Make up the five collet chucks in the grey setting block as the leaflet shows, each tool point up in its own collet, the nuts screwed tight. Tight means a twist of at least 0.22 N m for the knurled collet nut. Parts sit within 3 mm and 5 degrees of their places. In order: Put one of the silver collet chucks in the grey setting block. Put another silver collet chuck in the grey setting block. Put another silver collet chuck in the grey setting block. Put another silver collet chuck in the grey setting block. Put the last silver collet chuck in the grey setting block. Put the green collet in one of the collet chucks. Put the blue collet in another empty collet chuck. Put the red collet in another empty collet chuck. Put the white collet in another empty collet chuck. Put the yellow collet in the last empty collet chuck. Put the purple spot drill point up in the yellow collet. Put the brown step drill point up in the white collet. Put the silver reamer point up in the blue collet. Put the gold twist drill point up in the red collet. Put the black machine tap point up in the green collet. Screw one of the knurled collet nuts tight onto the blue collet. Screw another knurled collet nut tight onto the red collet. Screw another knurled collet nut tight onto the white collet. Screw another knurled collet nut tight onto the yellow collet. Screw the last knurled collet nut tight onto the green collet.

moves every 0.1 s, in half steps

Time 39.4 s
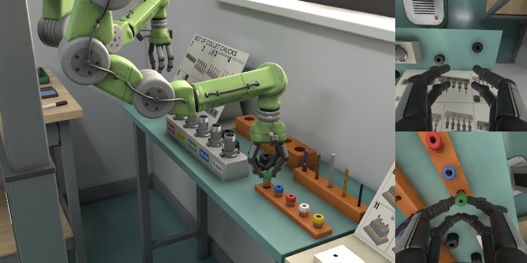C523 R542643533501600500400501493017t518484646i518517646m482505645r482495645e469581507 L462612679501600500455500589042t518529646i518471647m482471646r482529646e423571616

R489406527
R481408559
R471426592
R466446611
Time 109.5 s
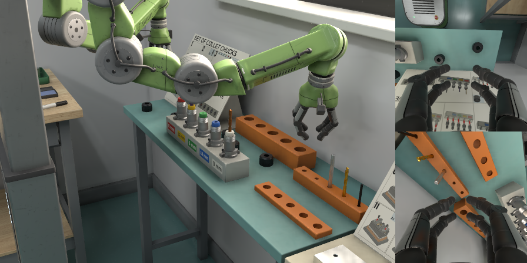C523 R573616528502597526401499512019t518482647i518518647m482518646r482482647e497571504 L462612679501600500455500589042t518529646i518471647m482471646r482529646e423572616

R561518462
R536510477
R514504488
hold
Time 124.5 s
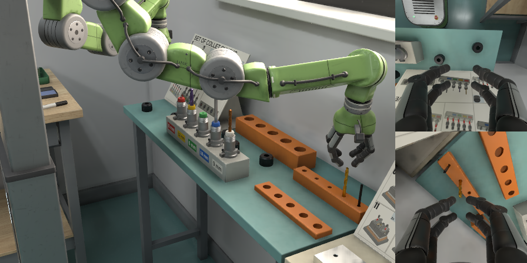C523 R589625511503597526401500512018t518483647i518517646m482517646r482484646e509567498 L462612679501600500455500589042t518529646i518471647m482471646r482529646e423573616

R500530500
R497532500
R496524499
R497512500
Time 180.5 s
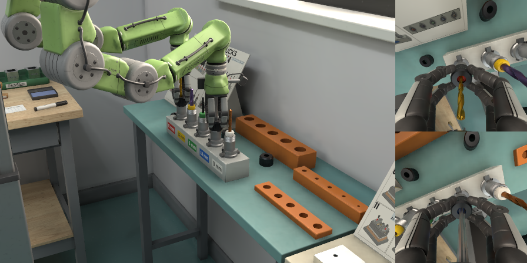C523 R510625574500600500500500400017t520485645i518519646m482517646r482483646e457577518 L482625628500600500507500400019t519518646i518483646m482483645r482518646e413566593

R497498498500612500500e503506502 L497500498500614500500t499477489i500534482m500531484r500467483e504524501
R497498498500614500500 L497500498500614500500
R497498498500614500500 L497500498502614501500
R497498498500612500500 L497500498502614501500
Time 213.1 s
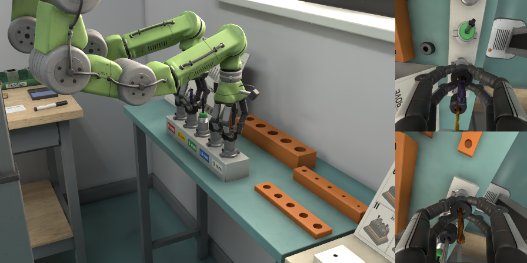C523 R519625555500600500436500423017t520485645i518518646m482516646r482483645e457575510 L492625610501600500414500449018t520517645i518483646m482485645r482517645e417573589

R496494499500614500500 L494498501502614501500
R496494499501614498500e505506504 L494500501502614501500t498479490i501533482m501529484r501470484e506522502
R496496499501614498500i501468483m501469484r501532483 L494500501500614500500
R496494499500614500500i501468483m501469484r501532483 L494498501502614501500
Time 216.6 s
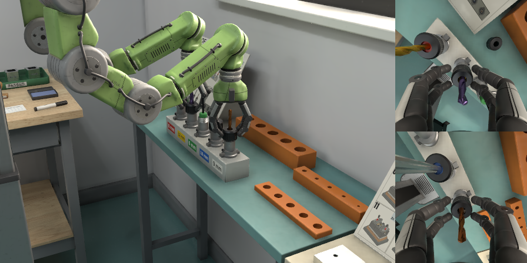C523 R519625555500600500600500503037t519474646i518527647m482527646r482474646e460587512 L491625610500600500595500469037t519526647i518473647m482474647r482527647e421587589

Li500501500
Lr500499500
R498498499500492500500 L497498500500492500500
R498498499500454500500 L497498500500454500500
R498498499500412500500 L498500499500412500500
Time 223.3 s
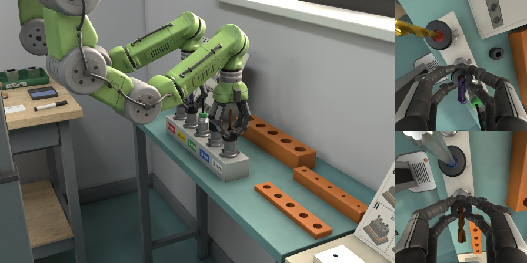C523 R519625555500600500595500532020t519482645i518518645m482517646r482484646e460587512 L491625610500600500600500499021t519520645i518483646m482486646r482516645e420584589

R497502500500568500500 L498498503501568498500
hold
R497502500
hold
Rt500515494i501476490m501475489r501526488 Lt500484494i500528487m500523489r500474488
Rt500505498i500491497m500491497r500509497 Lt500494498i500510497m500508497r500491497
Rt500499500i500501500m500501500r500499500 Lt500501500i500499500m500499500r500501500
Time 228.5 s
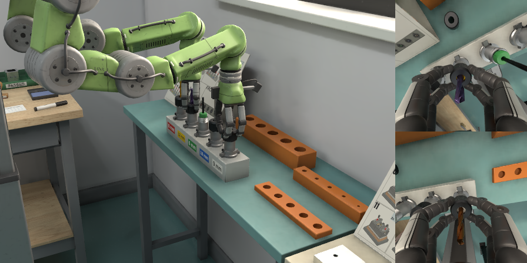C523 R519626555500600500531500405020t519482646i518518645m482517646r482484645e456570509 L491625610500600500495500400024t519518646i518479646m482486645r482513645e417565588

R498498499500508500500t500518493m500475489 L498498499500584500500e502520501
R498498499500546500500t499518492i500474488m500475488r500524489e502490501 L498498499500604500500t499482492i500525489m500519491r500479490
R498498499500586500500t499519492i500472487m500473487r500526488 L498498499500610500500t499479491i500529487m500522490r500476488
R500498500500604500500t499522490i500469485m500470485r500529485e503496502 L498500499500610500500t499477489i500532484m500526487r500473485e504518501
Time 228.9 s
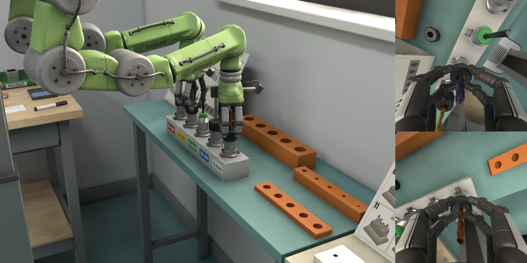C523 R519626555500600500499500400020t519482646i518518645m482517645r482484645e456569510 L491626610500600500432500427023t519518646i518479646m482486645r482513645e417568588

R498498499500608500500i500468483m500468483r500530484 L498500499500608500500t499476489i500533483m500527486r500471484
R498500499500610500500t500522489 L498500499500608500500
R500500497500610500500i500468484 L498500496502610501500
R498500496501608498500 L498500496502610501500
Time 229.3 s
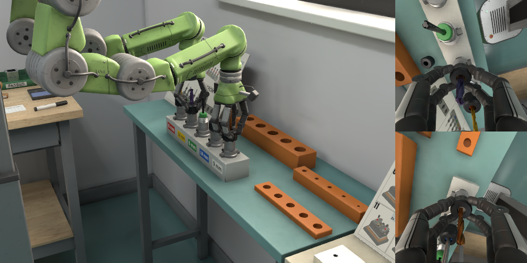C523 R519626555500600500427500432020t519482645i518518645m482517645r482484645e457572510 L491626611501600500400501499023t520518646i518479646m482486645r482512645e417572588

R498500496501608498500 L497500498499608502500
R498500496500610500500 L495500496499608502500
R498500496502610501500 L495500496502610501500
R497500498502608501500 L495500496502610501500
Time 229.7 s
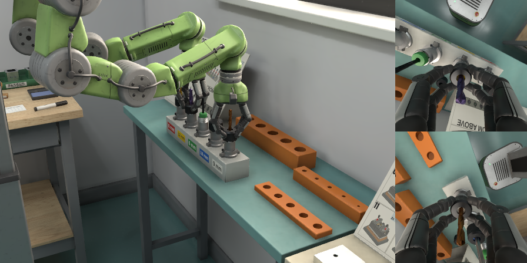C523 R519626555501600500400501505019t519482645i518518645m482517645r482484645e457576510 L492626611501600500430501571023t520518646i518479646m482486645r482512645e418575589

R497500498500608500500 L494500498502608501500
R497500498500610500500 L494500498502608501500i501533483m501527486r501472485
R497500498500610500500 L494500498502610501500
R497500498500608500500 L494500501502610501500
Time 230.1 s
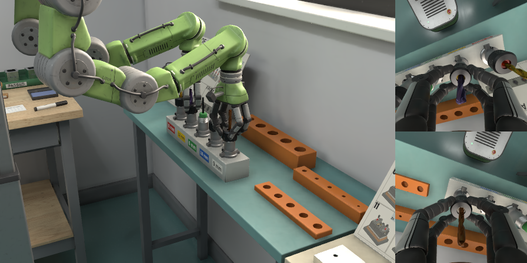C523 R519626555500600500435500576019t519482645i518518645m482517645r482484645e458580511 L492626610501600500503500600023t520518646i518479646m482486645r482512645e418578589

R497500498500608500500 L494500501502608501500
R496500499500608500500 L494500501502608501500
R496500499500610500500 L493500502502602501500t498477489i501534483m501526487r501473485
R496500499501610498500 L495500503502566501500i501535482m501524487r501473485
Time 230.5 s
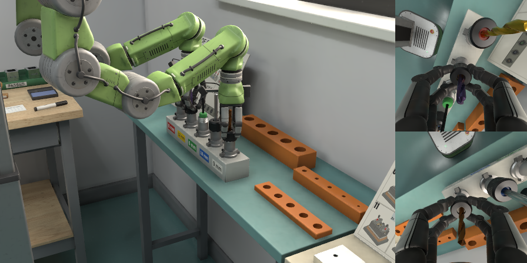C523 R519626555500600500508500600020t519482645i518518645m482517645r482485645e459583511 L492626610501600500572499570023t521517646i518478646m482488644r482512645e419581589

R496500499501604498500r500528485 L493500505i501535482m501523488r501473485
R496500499500568500500 L493500505502508501500i501536482m501523488r501473485
Rr500529484 Li502536482m502522488r502473485
Li502536481m502522488r502473485
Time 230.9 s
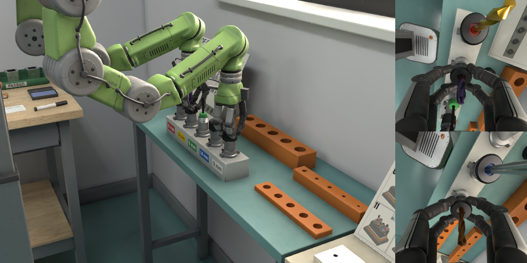C523 R519626555501600500552500586018t520484645i518517645m482516645r482485645e459586511 L492626609501600499579499562023t522517645i518478646m482489644r482512645e419582589

R497500500500508500500 Lt495478489i502535482m502522488r502473485
Li502535482m502522488r502473485
Li502536481m502522488r502473485
L493500505502510501500i502536481m502522488r502473485
L493500505502542501500i502536481m503522488r503473485
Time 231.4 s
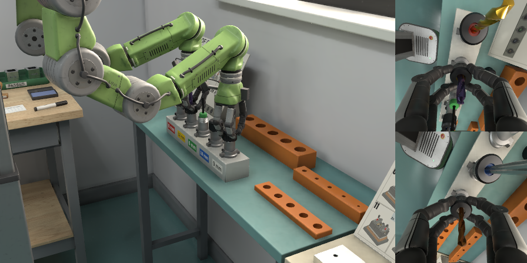C523 R519626555501600500552499586017t520484645i518517645m482516645r482485645e459586511 L492626609501600499581499558023t522517646i518478646m482489644r482512645e419582589

L493500505503572502500i503536481m503522488r503473485
L495500506503558502500i503536481m503522488r503473485
L494500508502528501500i503535482m503521489r503473485
Li503535482m503520489r503473485
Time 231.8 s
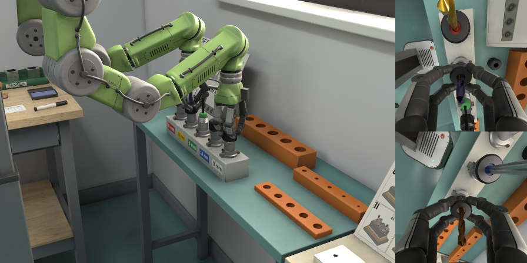C523 R519626555501600500552499586017t520484645i518517645m482516645r482485645e459586511 L491626609501600499595499532022t523516645i518478646m482490644r482510644e419583589

Li503536481m504520489r503474486
Rt499520491m500470484 Lt495482491i503528487m503515492r503481490
Rt499513494i500478490m500479490r500520490 Lt498494498i501510497m501505498r501493497
Rt499499500i500496498m500497498r500501498 Lt500501500i500500501m500499500r500501500
Rt499489502i500510501m500511501r500488501 Lt499502500i500499500m500498500r500502500
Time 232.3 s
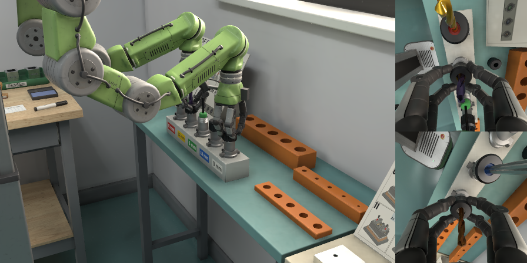C523 R519626555500600500552499585019t520482645i518517645m482518645r482484645e459586511 L491626610501600499595499531026t524518646i518476646m482490644r482512645e419583589

Rt499487502i500513502m500513502r500485502 L495500506t499502500i500499500m500497500r500502500
Rt498488502i500514502m500513502r500485502 Lt499501499i500499499m500497500r500502500
Rt499495501i500507501m500507501r500493501 Lt499505500i500496500m500490502r500508501
Rt499500500i500501500m500501500r500499500 Lt497511501i500491500m500481503r500517502
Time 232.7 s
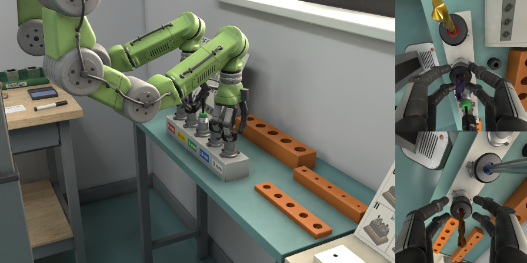C523 R519626555500600500555500584045t518469647i518531647m482531647r482469647e459586511 L491626610500600500596500529033t523522645i518473646m482485644r482516645e419583589

Lt496511501m500478503r500519501
Lt496505501i500496501m500481502r500516501
R497496500r500501500 L497496500i500501500m500494500r500505500
R496488499 L498482499i500504500m500502500r500499500
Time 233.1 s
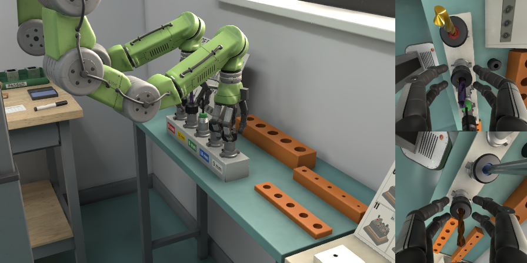C523 R519626555500600500555500584043t518471647i518530647m482530647r482470647e459586511 L491625611500600500596500529046t519529647i518468647m482466646r482533646e419583589

R497478498 L498464499i500504500m500505500r500496500e509490502
R498458499 L497432498
R498440499 L498406499500498500500m500502500
R498424499 L507406501500490500500
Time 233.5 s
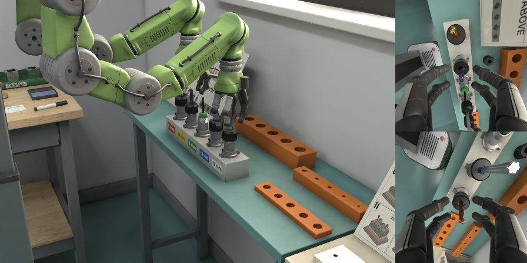C523 R519616555501600500555499584043t518471647i518530647m482530647r482471647e460581512 L491610610501600500595499531042t519529647i518471647m482470647r482529646e421576590

R498414499 L519422502500478500500
R501422493500498500500 L541456507499458502500
R507440485499494502500 L563488511499436502500
R520468468499488502500 L578506514500420500500
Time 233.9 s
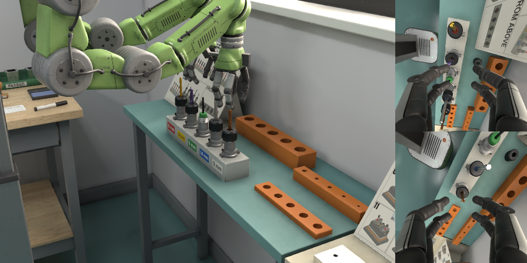C523 R520601553501600500552499585043t518471647i518530647m482530647r482471647e461568512 L502603612500600500578501563042t519529647i518471647m482471646r482529646e430565592

R531490451500480500500 L586510517501412498500
R539504434500474500500 L582516516501410498500
R544510422500470500500 L571522513502410497500
R545514418498468499500 L551540507502410497500
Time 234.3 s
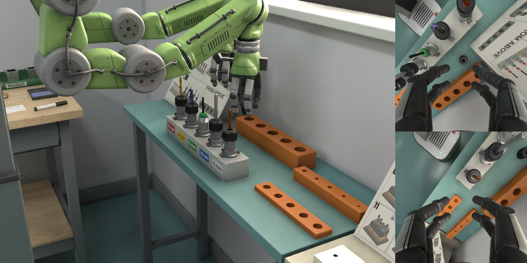C523 R530602538500600501534499594043t518471647i518530647m482530647r482471647e463566507 L519607616499600500523500597042t519529647i518471647m482471646r482529646e444558595

R546514419498468499500 L530558504501408496500
R545512421498468499500 L513576503501408496500
R546512422498468499500 L502586504501410496500
R545514424498468499500 L496594502501410498500
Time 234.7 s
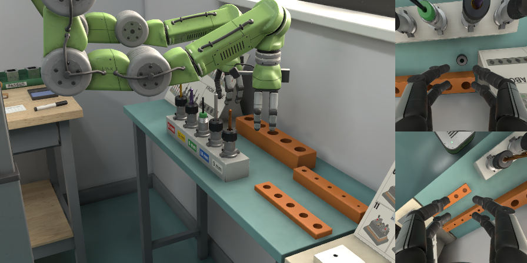C523 R540606521500600501511499599043t518471647i518530647m482530647r482471647e468566502 L521624616499600500457500590042t519529647i518471647m482471646r482529646e447560596

R544514425498470499500 L497594500501410498500
R537516437498474499500 L499588502501412498500
R526518454498478499500 L497580500501420496500
R513518474500484497500 L497560500501442496500e508500503
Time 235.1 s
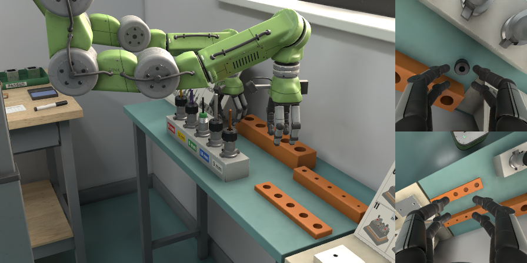C523 R548610509500600500492500600043t518471647i518530647m482530647r482471647e473566498 L522642616499600500413500550042t519529647i518471647m482471646r482529646e448564596

R503518490500490497500 L494538501501464498500e506500502
R498510499 L496514502501482498500e504506501
R496502502500498500500
hold
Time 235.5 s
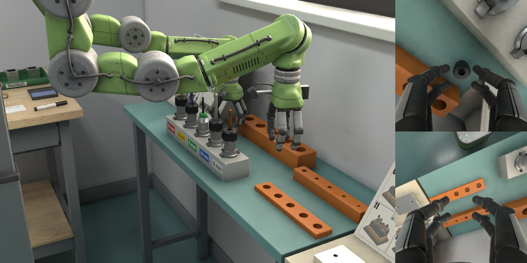C523 R548612509500600500488500599043t518471647i518530647m482530647r482471647e473568498 L522645616500600500408500540042t519529647i518471647m482471646r482529646e449565596

R497498500
hold
L497500500
L497506500e508486503
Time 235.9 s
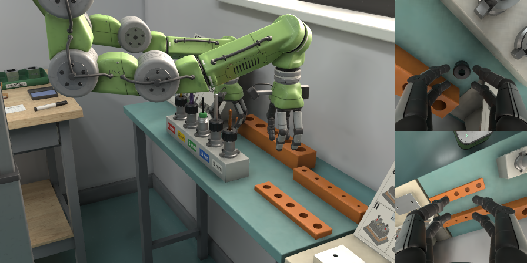C523 R548612509500600500488500599043t518471647i518530647m482530647r482471647e473568498 L522645616500600500408500540042t519529647i518471647m482471646r482529646e449565596

L496516502
L495524503
L496532502
L499532502t500495500i500505500m500505500r500496500
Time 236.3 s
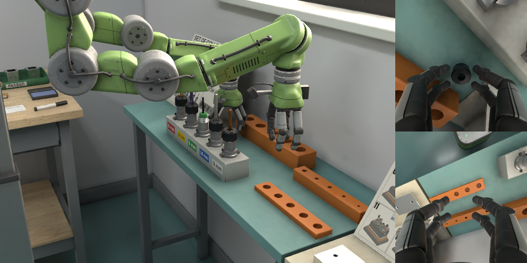C523 R548612509500600500488500599043t518471647i518530647m482530647r482471647e473567498 L521651616500600500408500540042t519529647i518471647m482471646r482529646e450564597

L497526500
L497516500t500495500i500505500m500505500r500496500
L496506499t500495500i500505500m500505500r500496500
Lt500495500i500505500m500505500r500496500
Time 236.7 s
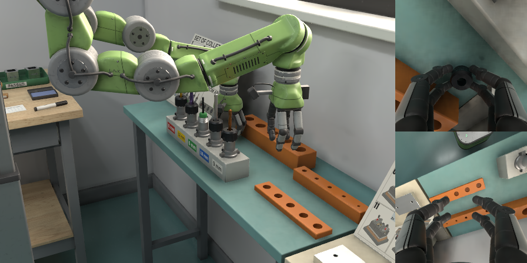C523 R548612509500600500488500599043t518471647i518530647m482530647r482471647e473567498 L522655617500600500408500540028t519522647i518477647m482477646r482524646e452564597

Lt500495500i500505500m500505500r500496500
L497498500t500499500i500505500m500505500r500496500
Li500505500m500499500r500496501
R497498500 Li500501500m500499500r500496501
Lt500494498i500507498m500507498r500494498
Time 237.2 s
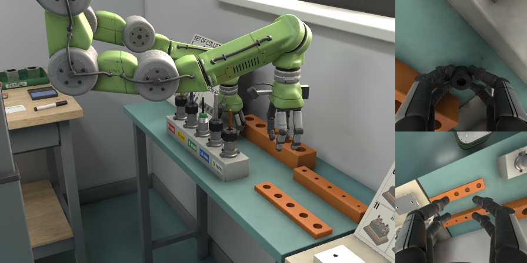C523 R548612509500600500488500599043t518471647i518530647m482530647r482471647e473567498 L522655616500600500408500540023t519521647i518481647m482479647r482520647e452564597

Lt500485494i500519492m500521492r500482492
Lt500478491i500530485m500530486r500472486
Lt500478490i500531484m500530485r500471485
L497488500m500530486
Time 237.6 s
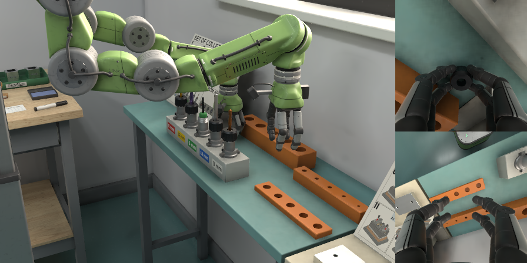C523 R548612509500600500488500599043t518471647i518530647m482530647r482471647e473567498 L522655617500600500408500540017t520517646i518484646m482482646r482518646e451565597

L497474500i500530484m500530485r500471485e493506499
L496448499t499479490i500531484m500531485r500470485e484510498
L494416501t499478489i500533482m500532483r500469483
L496390499498498499500t499478489m500533482r500468483
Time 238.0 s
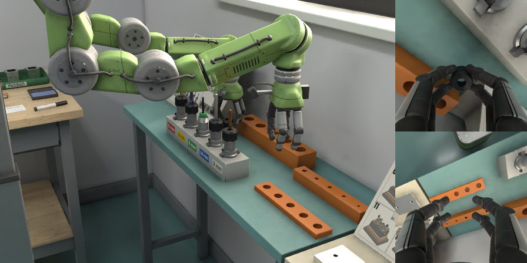C523 R548612509500600500488500599043t518471647i518530647m482530647r482471647e473567497 L522642617501600501408501540015t520516645i518485646m482483646r482518646e448566596

L494380498
L491382495499488502500t498479490m500533483
L487394490499470502500
L482418481499448502500
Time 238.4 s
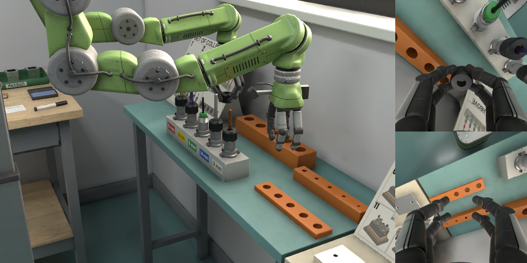C523 R548612509500600500488500599043t518471647i518530647m482530647r482471647e473567497 L520619615502600500403502525014t520515645i518485646m482483646r482518646e444558595

L476446473498428503500
L470466466498416503500
L469476465499412502500e478494483
L468480467499410502500e477502484
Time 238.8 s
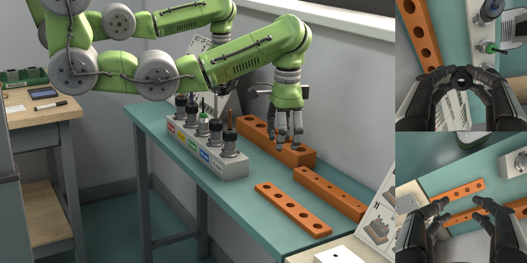C523 R548612509500600500488500599043t518471647i518530647m482530647r482471647e473567498 L515612608501600500406501465014t520515645i518485646m482483646r482518646e439554592

Re502500501 L469482465499410502500e477498484
Re503502500 L469482465499410502500e477496484
L468482467499410502500
L470482466497410500500e477498487
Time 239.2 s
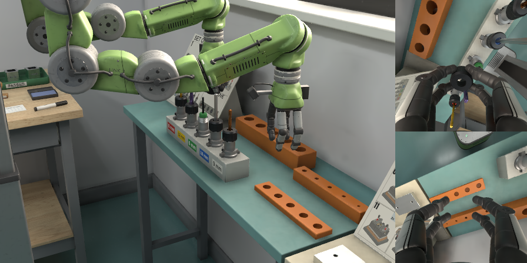C523 R548612509500600500488500599043t518471647i518530647m482530647r482471647e473567498 L508608601501600500448501415014t520515645i518485646m482483646r482518646e433554588

L470482466499410502500e480506487
L469482465499412502500e480508487
L469480468499412502500e480508487
Re504500501 L473490473499414502500e485516490
